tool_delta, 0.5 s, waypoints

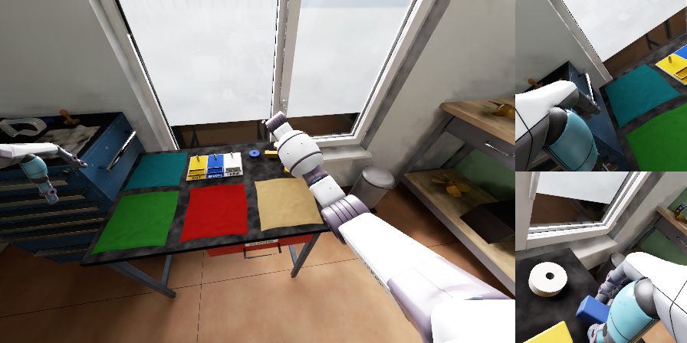R 172 599 737, 0 100 -1, 83 1 55, 33, tips 21 31 154, 30 85 155, 6 83 155. L -593 395 358, 0 100 0, 17 0 -99, 119, tips 21 13 152, 30 -130 154, 6 -130 154. Base. Head -10 45. Camera 1426, 0 71 71, 100 0 0

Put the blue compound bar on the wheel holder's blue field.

R500500500500500500480t500508499i500494499m500494499 B500500500 E501500
